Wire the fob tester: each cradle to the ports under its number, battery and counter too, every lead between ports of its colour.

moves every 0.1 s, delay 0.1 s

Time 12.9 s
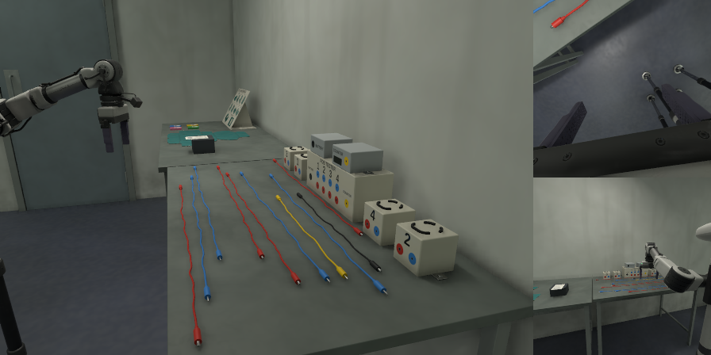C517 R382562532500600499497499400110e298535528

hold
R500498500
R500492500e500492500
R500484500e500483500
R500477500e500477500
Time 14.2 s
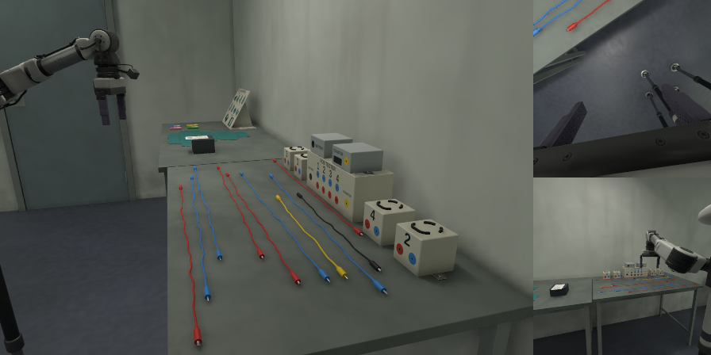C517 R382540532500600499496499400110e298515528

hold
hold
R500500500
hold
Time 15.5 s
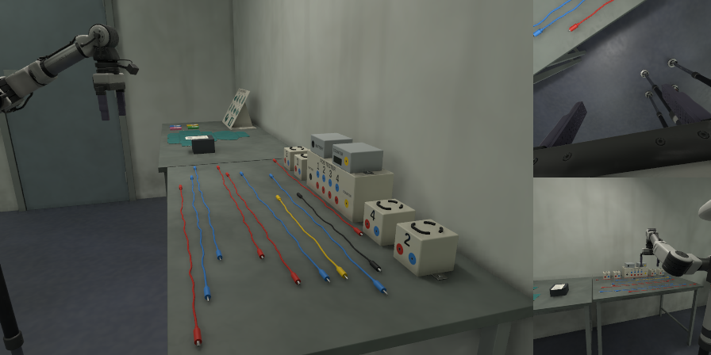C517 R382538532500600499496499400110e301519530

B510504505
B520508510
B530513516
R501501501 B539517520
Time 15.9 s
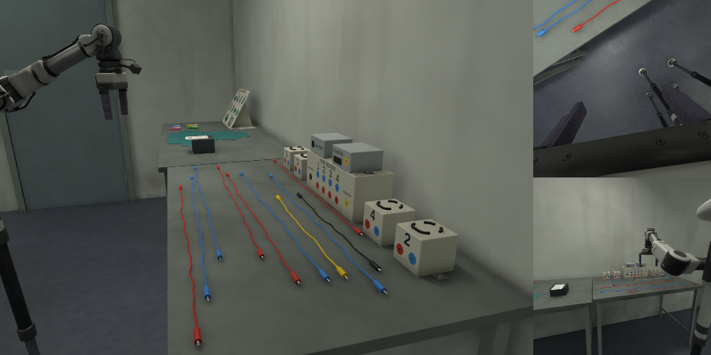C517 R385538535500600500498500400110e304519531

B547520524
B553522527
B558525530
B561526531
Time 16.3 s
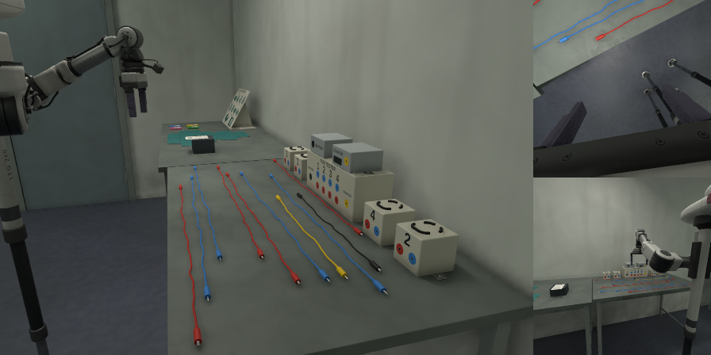C517 R398538551500600499505499400110e317519541

B562527532
B562527532
B560526531
B556524529
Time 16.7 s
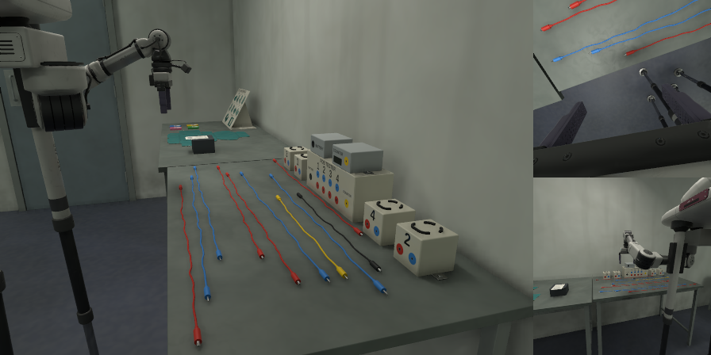C517 R416538577500600499515499401110e339519561

B551522527
B545519523
B537516519
B528512514
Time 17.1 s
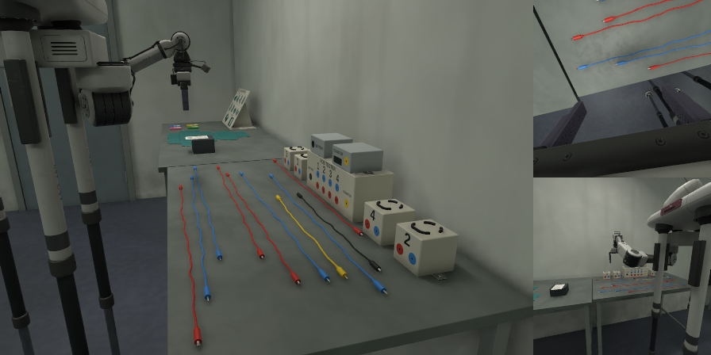C517 R427538597500600499523499403110e350519574

B518507510
B508503505
hold
hold
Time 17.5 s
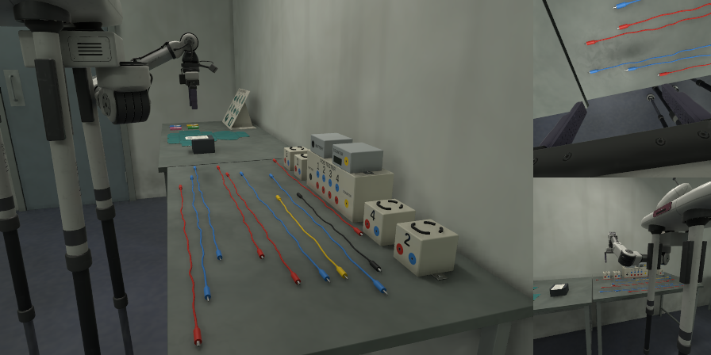C517 R430538603500600499525499403110e353519577

hold
hold
hold
R503499499
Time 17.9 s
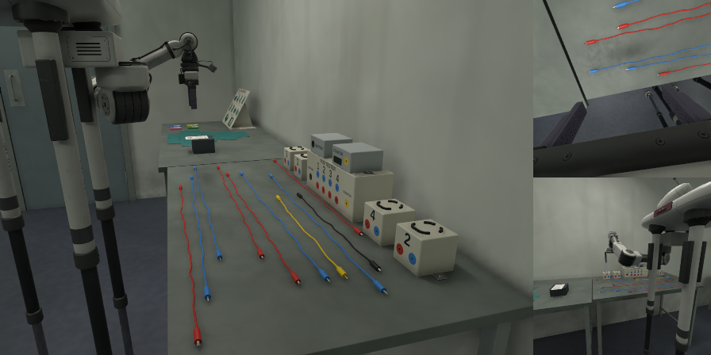C517 R430538603500600499525499403110e353519577

R513497496502500499500
R528495490504499498500
R542493483505498497500
R555490474506498495500
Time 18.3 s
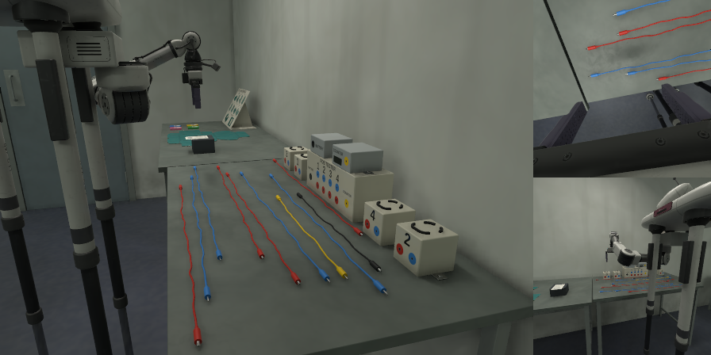C517 R436537601501600502526502403110e356517579

R564488464507499493500
R568487453506499491500
R568488443505499490500
R563488435503499488500
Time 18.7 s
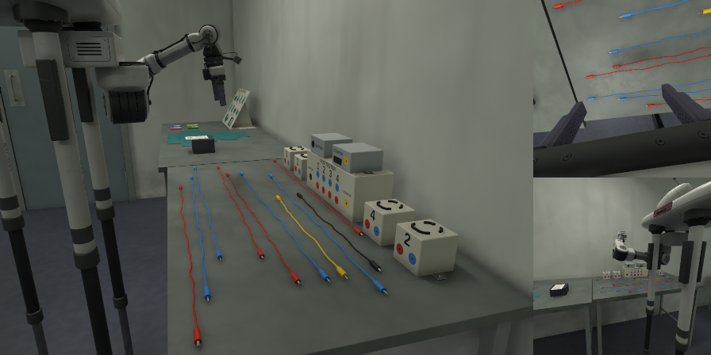C517 R461532586510599512529508405110e373512587

R555489431501500488500
R545491430500501488500e549484504
R535493434498501489500e543484500
R524495443497501491500e535489499
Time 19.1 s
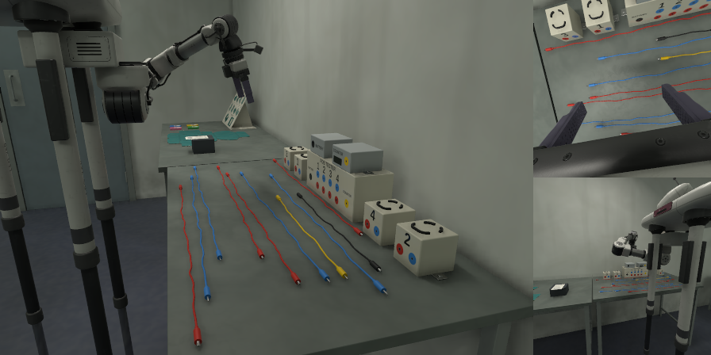C517 R485528557526595515531507405110e396504590

R515497457497501494500
R509498472498501496500
R504499487
hold
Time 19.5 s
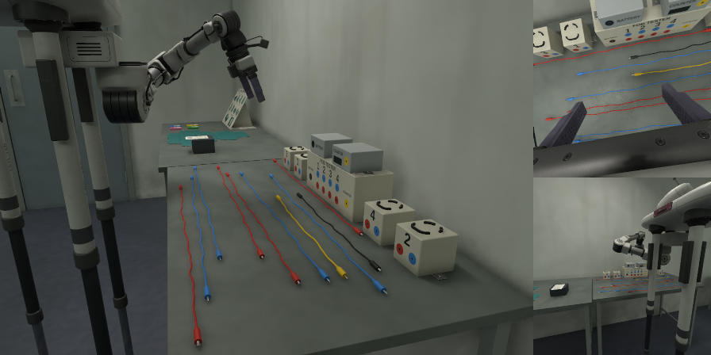C517 R492526538535593512530501405110e409500589

R500500500
hold
R500500500500500500464
R500501500500498500500
R501503500500495500460
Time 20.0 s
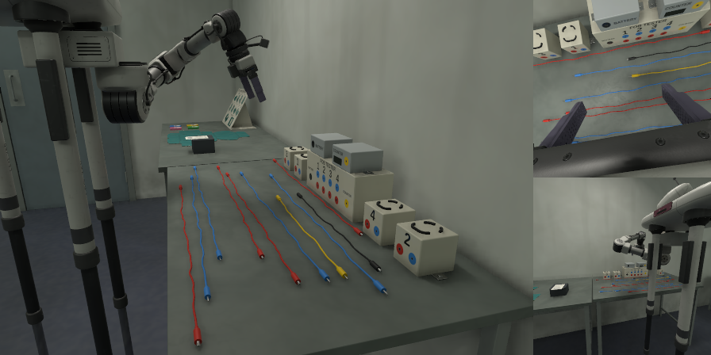C517 R492526537536593511530500405110e409500589

R505509500500490500460
R510516500500485499460
R516525500500480499460
R521533500500476499460
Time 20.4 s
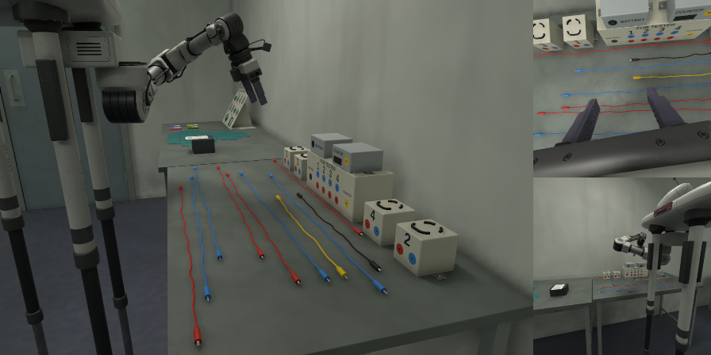C517 R495530537534593516543500410062e412498588

R524538500500473499473
R525540500501473499500e539493489
R525542500501473499500e542499488
R525544499500473499500e544506487
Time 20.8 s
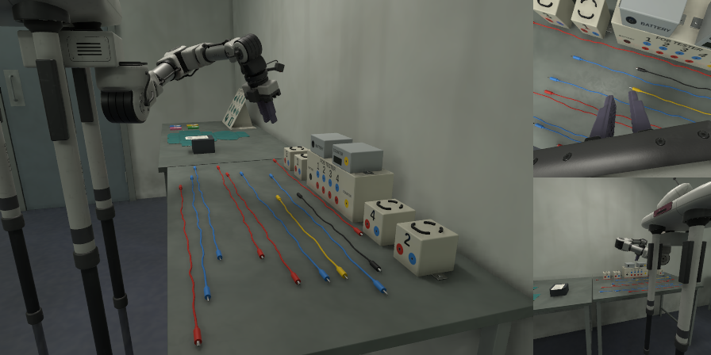C517 R505548537525592530577501436020e431495584

R526546499500473499500e545514486
R526548499501473500500e545519485
R525549499501473500500e544526484
R524549498500473499500e540528483
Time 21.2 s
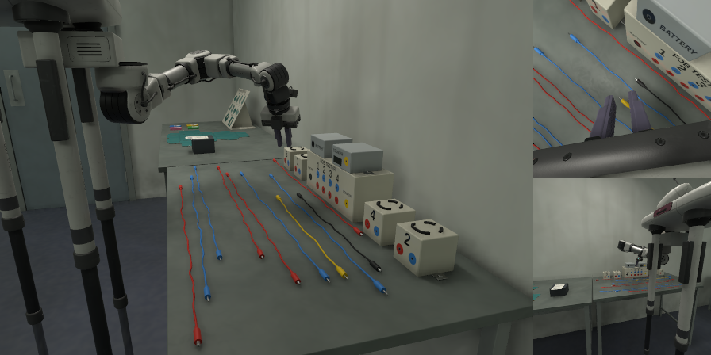C517 R516568536510592539596501472020e450503577

R521548498500474499500
R517546498500477500500
R512541499501481500500
R507534499501486499500e515522490
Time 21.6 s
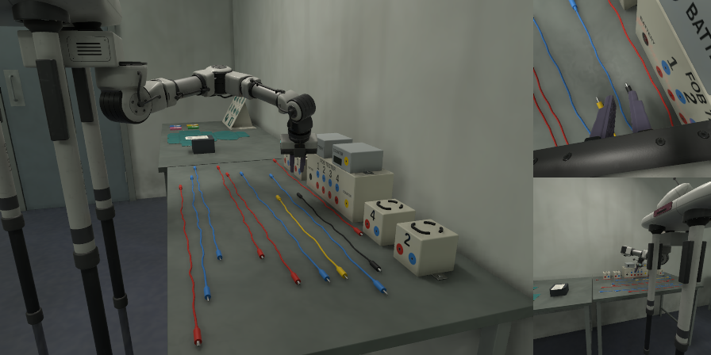C517 R524586536497591541600501505020e461513572

R503524499500491499500e507513495
R501516500500494500500e505508496
R500509500500497500500
hold
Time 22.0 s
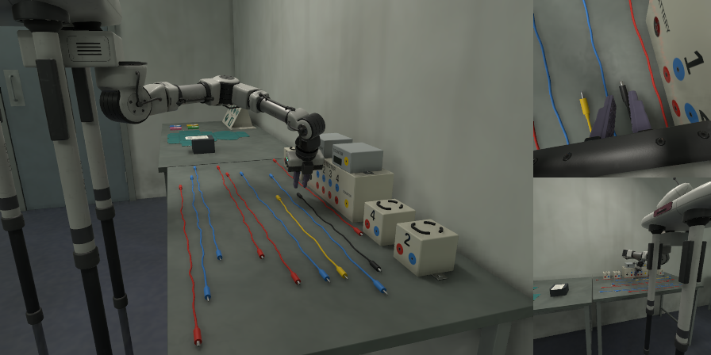C517 R526598535490591541598501521020e465520568

hold
hold
hold
hold
R500502501500499500500
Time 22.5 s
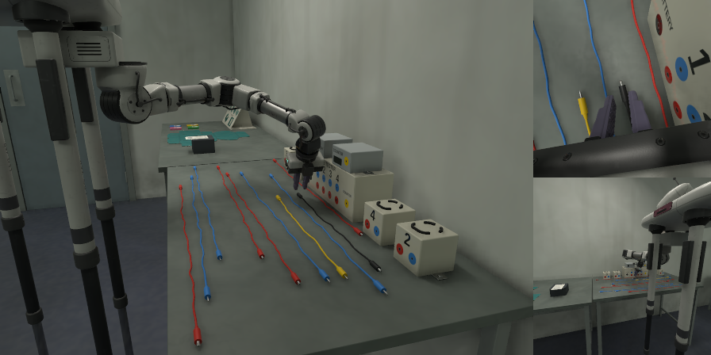C517 R526598535491591541598501521020e465520568

R500505501500498500500
R500506501500498500500
R500506501500498500500
R500505502500498500500
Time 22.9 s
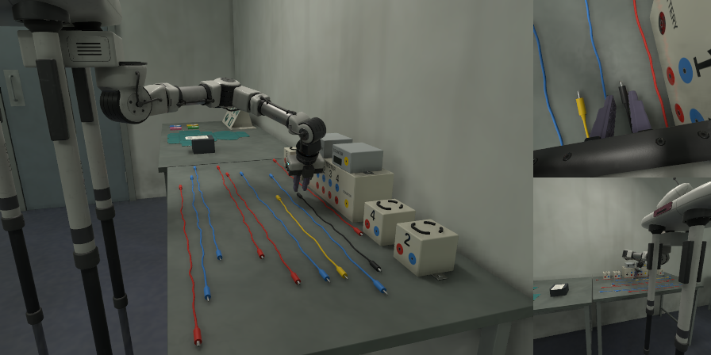C517 R526600536490591541597501524020e465521568

R501505502500498500500
R501505501500498500500
R500506500
R500506500
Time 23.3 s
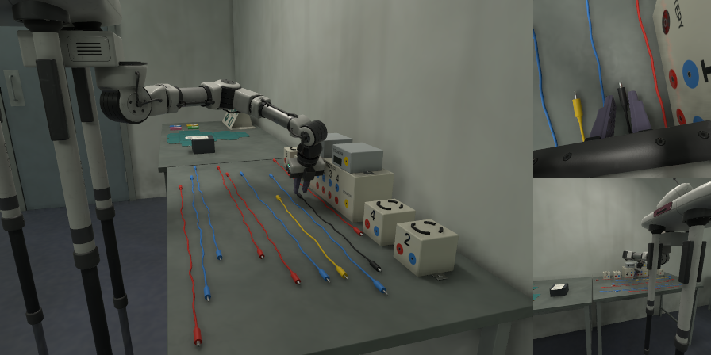C517 R526603536488591540596501527020e466524568

R500506500
R500506500
R500506500
R500505500
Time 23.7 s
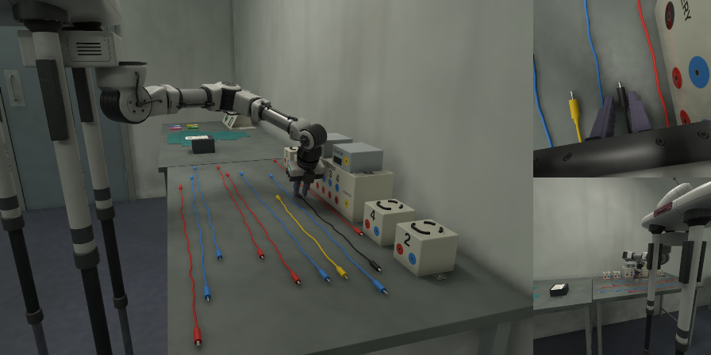C517 R526605536488591540596501527020e466525568

R500505500
R500506500
R500500500
hold
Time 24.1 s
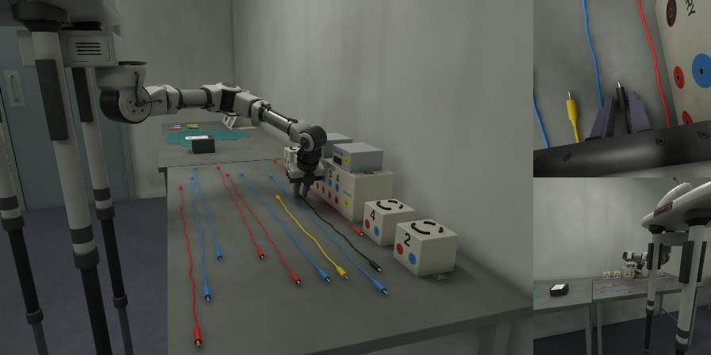C517 R526606536488591540596501526020e466526568

hold
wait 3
R500500500500500500480
hold
hold
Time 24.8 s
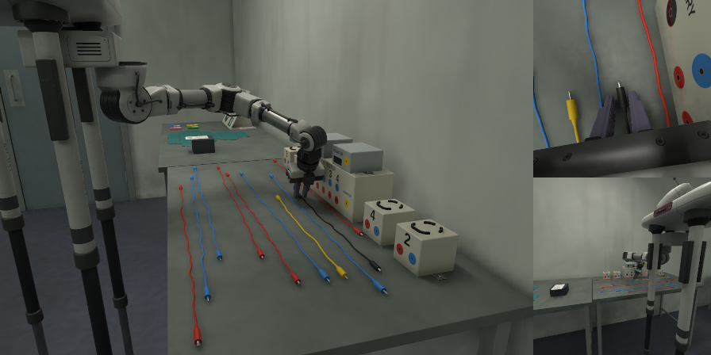C517 R526606536488591540596501527020e466526568

hold
hold
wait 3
R499495499
R499489499500502500500
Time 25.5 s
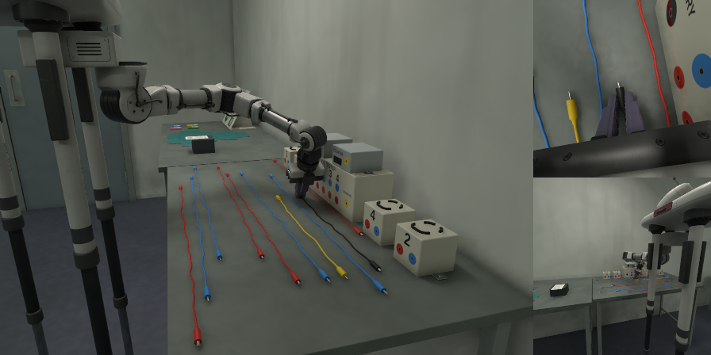C517 R526606536488591540596501526010e466526568

R500480500500504500500
R500473501500506500500
R499471504500510500500e491478507
R498474506500515500500
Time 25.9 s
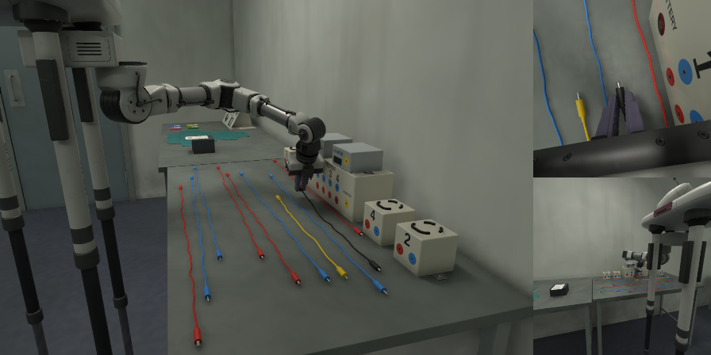C517 R526597537491591541598501519010e463519570

R497481509500519500500
R496488512500522500500
R495493514500524500500
R495496514500525500500e474488516
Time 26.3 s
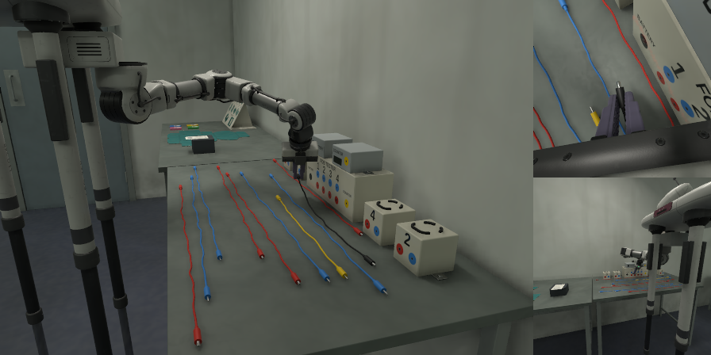C517 R525590540502591542600500494010e458514574

R495498514500526500500e472489516
R495499514500526500500e472493515
R494500514500526500500e469493515
R494500514500526500500
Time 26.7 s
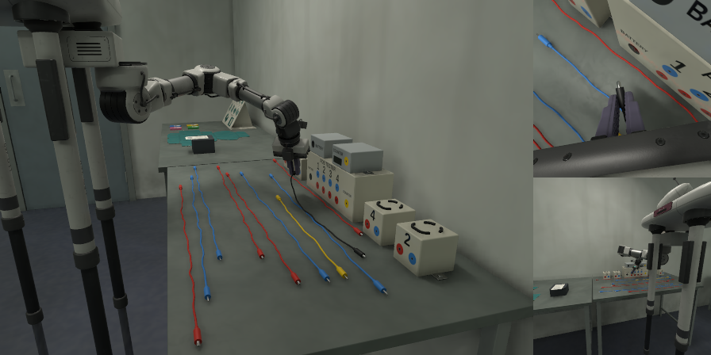C517 R522589546518591538590500457010e446510581

R494501514500526500500
R495502513500526500500
R495503513500525500500e468496510
R496504513500525500500e470496508
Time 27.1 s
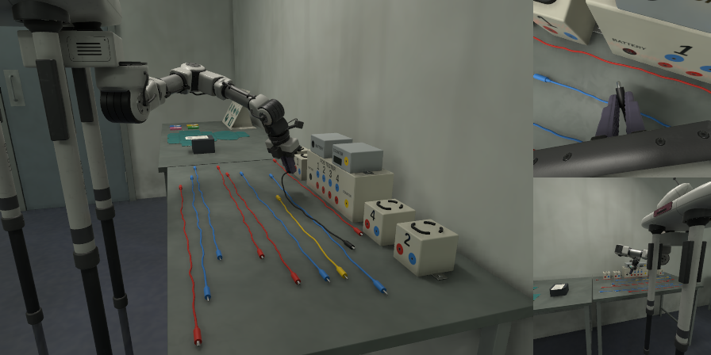C517 R520589552531591528567500426010e432509587

R500507512500523500500e477500506
R505510510500520500500
R510513508500516500500
R512515506500512500500
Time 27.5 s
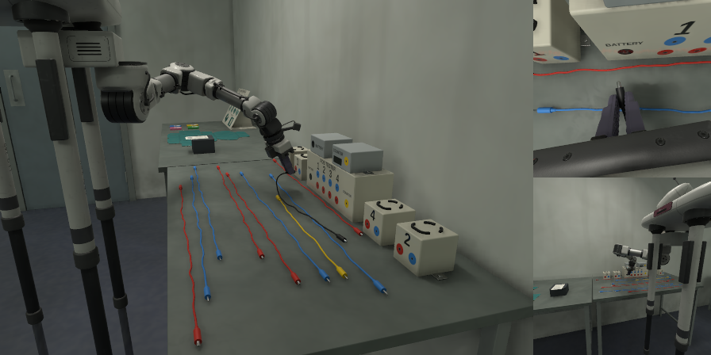C517 R520592557539591516539499408010e423509589

R511512503500508500500
R508508502500505500500
R504504501
hold
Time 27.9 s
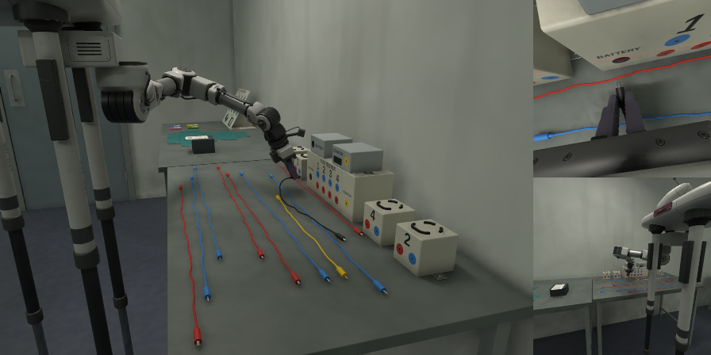C517 R524597559540591510526499403010e424513590

hold
R503499499
R507498498
R510498498
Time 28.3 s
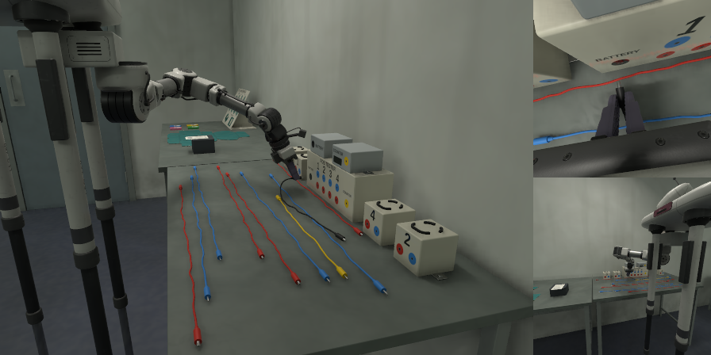C517 R526597558540591510525499403010e425513590

R512498498
R511498499
R510499501e509497497
R508500502e506497498
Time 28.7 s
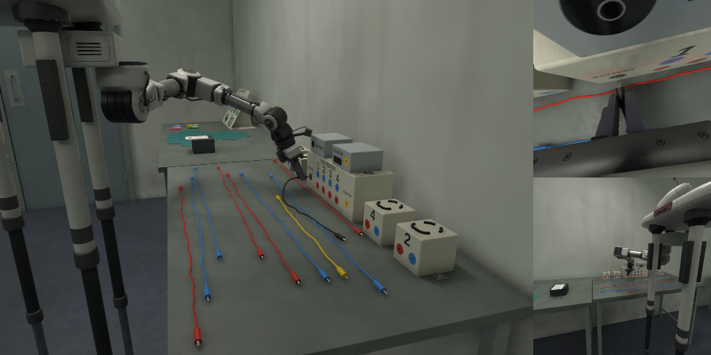C517 R531597558540591510525499403010e430513588

R508500502
R508500502
R509500503500500500500
R510500503
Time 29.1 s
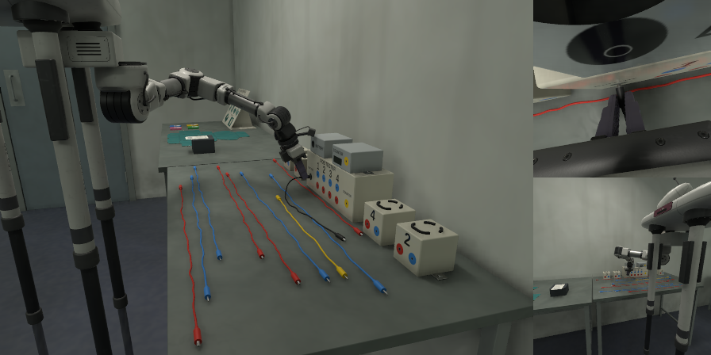C517 R533597558539591510526499403010e431513588

R510500503
R508500503
hold
hold
R503500501
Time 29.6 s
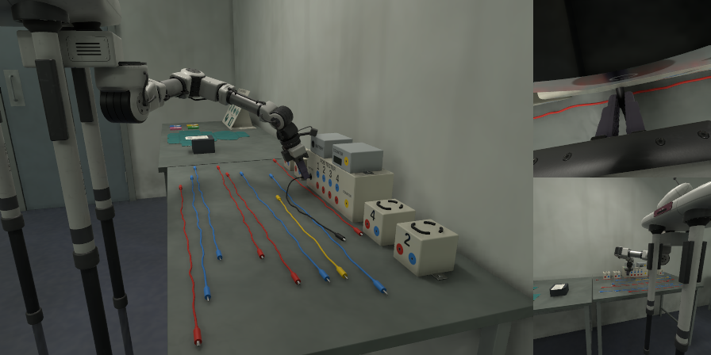C517 R534597559538592509525499403010e433514587

R500500500
R499500500
hold
hold
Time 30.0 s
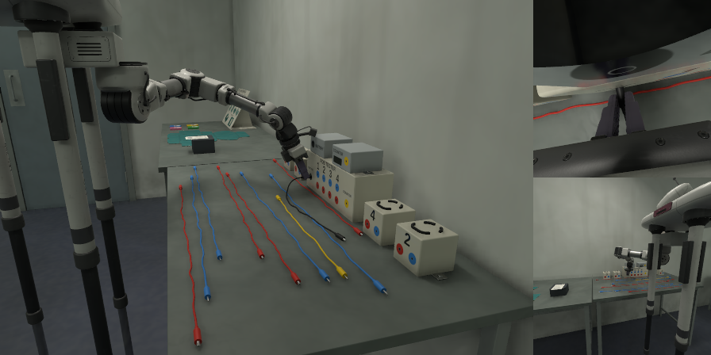C517 R534597559540591510525499403010e432514588

R499500500500500500510
hold
hold
hold
hold
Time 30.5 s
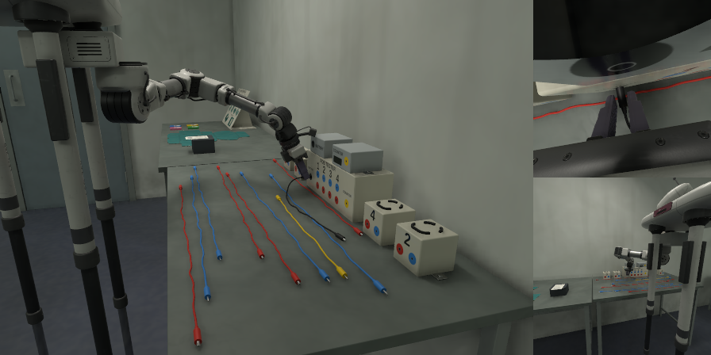C517 R533597559540591510525499403020e432514588

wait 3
R497496499
R492492498500499500500
R486485496500497500500
R481480496500496500500e487484501
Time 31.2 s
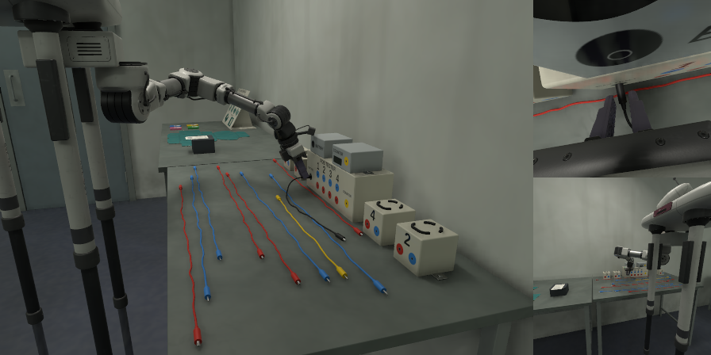C517 R532595558540591510526499403020e430513588

R476477500500493500500e482480501
R473478507500490500500e476480502
R472482519500487500500e472484502
R472487531500484500500e470487502
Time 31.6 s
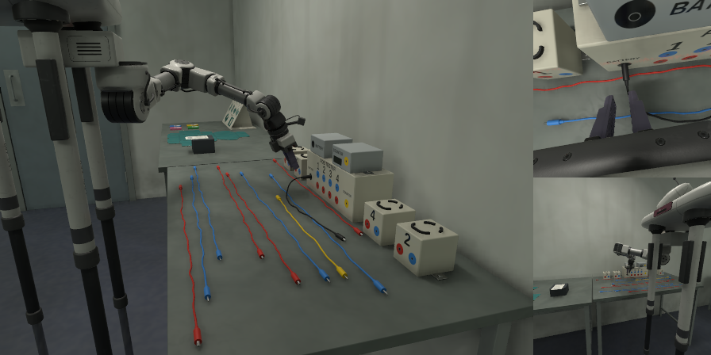C517 R521585559538591515538499408020e419504589

R472491543500481500500e470491501
R472495551500478501500e471494501
R473497555500477501500e475496500
R474497556501477500500e476497500
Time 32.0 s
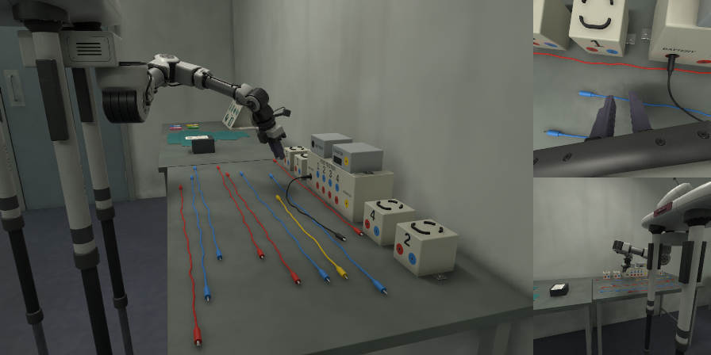C517 R510582576533591524560500420020e409501590

R477498556501477500500e482499500
R483499556500477500500e491501500
R492501557500478500500e503504501
R499503558500479500500e513507502
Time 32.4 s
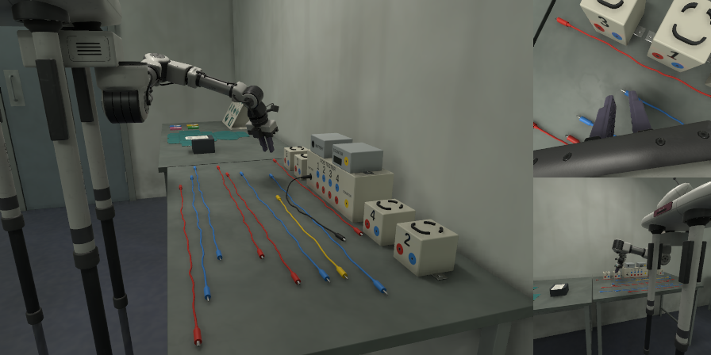C517 R501581600523591535584500445020e401501590

R506504558501479500500e522512503
R510504558501479500500e530513502
R512505558501479500500e536516501
R513506558501479500500e540520499
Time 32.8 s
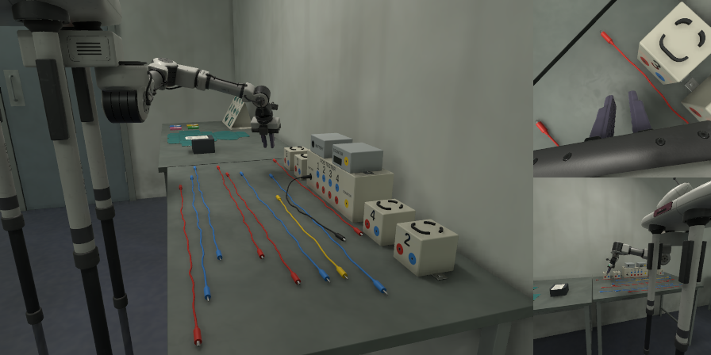C517 R503582628509591541598500478020e413507591

R512508554500480500500e543520496
R511511548500482500500
R508516537501484500500
R506522525501486500500
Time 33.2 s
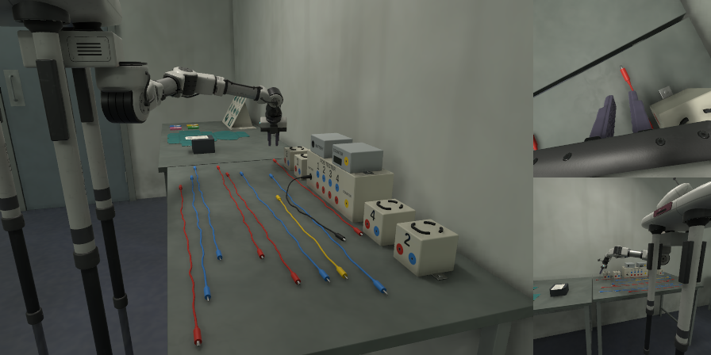C517 R507585649498591541600501504020e427514589

R504524513501489500500
R503523504501492500500
R501518501501495500500
R501512500
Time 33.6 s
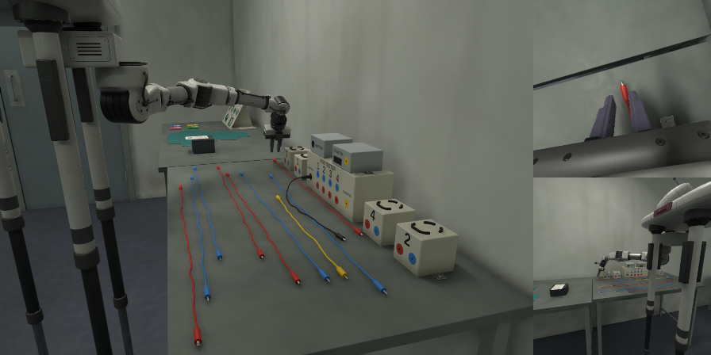C517 R509596656490591541598501522020e440525585

R500506500500499500500
hold
hold
R501501500
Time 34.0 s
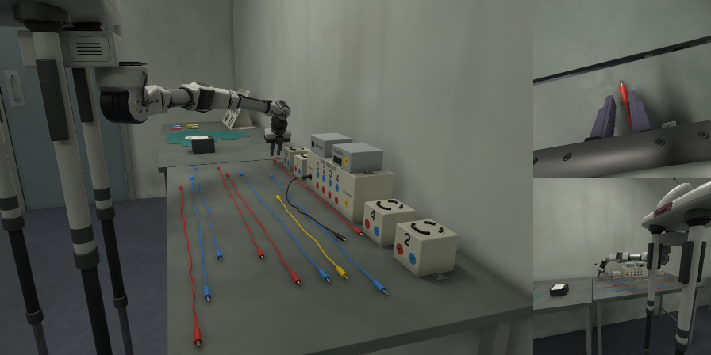C517 R509598656489591541597501524020e440526585

R500502501
R500504502
R500505502
R500506502500499500500
